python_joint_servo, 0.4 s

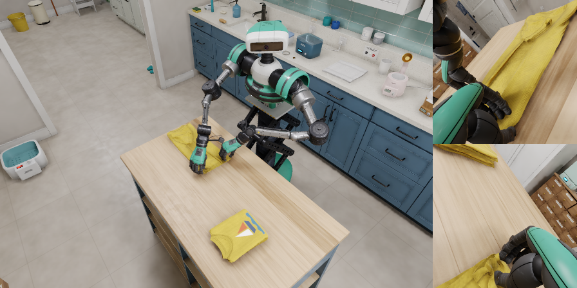R joints 78 -6 -77 47 53 -54 23, 622 139 18, -1 -1 -100, 85 53 -1, 20, tips 15 29 125, 21 63 126, 4 63 126, -12 64 122, -27 67 110. L joints 55 67 -69 126 44 -48 38, 453 145 17, 9 -6 -99, -86 49 -11, 20, tips 15 -29 124, 21 -63 126, 4 -64 125, -12 -64 122, -28 -66 110. Torso joints 260. Base. Camera 1151 1036 1200, -42 -59 -69, -79 61 -5
right.servo_j([1.361, -0.103, -1.338, 0.812, 0.924, -0.947, 0.403])
right.gripper.move(0.020)
right.move_thumb(0.015, 0.029, 0.125)
right.move_index(0.021, 0.063, 0.126)
right.move_middle(0.004, 0.063, 0.126)
right.move_ring(-0.012, 0.064, 0.122)
right.move_little(-0.027, 0.067, 0.110)
left.servo_j([0.963, 1.175, -1.196, 2.202, 0.761, -0.833, 0.655])
left.gripper.move(0.020)
left.move_thumb(0.015, -0.029, 0.124)
left.move_index(0.021, -0.063, 0.126)
left.move_middle(0.004, -0.064, 0.125)
left.move_ring(-0.012, -0.064, 0.122)
left.move_little(-0.028, -0.066, 0.110)
torso.move(0.260)
base.move(0.000, 0.000, 0.000)

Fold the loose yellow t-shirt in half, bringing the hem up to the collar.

right.servo_j([1.386, -0.122, -1.385, 0.767, 0.984, -0.935, 0.393])
right.gripper.move(0.006)
right.move_thumb(0.015, 0.032, 0.124)
right.move_index(0.021, 0.054, 0.126)
right.move_middle(0.004, 0.053, 0.126)
right.move_ring(-0.012, 0.055, 0.122)
right.move_little(-0.027, 0.057, 0.110)
left.servo_j([0.965, 1.169, -1.199, 2.197, 0.765, -0.840, 0.651])
left.gripper.move(0.003)
left.move_thumb(0.015, -0.037, 0.125)
left.move_index(0.021, -0.053, 0.126)
left.move_middle(0.004, -0.055, 0.126)
left.move_ring(-0.012, -0.056, 0.122)
left.move_little(-0.028, -0.056, 0.110)
